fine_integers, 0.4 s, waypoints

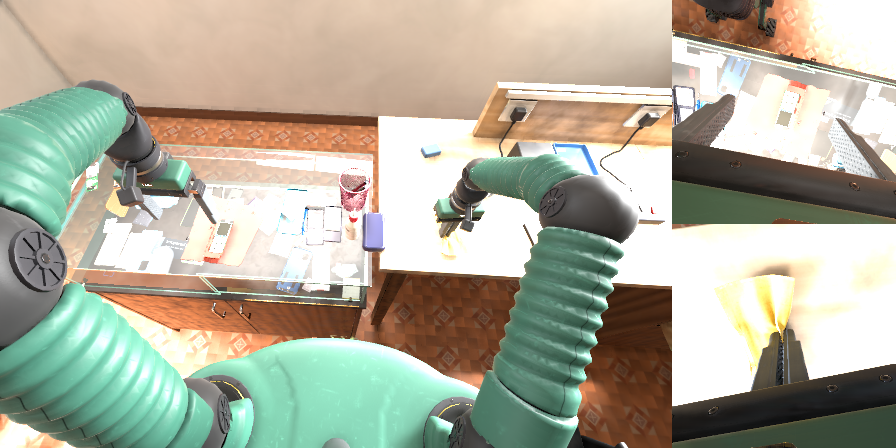R 554 -271 964, 0 0 -100, -13 99 0, 3. L 412 342 1210, 0 0 -100, 0 100 0, 110. Base. Head 5 60. Camera 100 6 1751, 50 4 -86, 8 -100 0
55423,-27124,96385,-2088,31345,-36,291,41204,34157,120952,2,-31399,20,11000,0,0,0,811,10424

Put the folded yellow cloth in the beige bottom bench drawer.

55531,-27997,98919,-2098,31354,-19,83,41242,34112,120953,2,-31406,13,11000,1,4,-2,811,10424
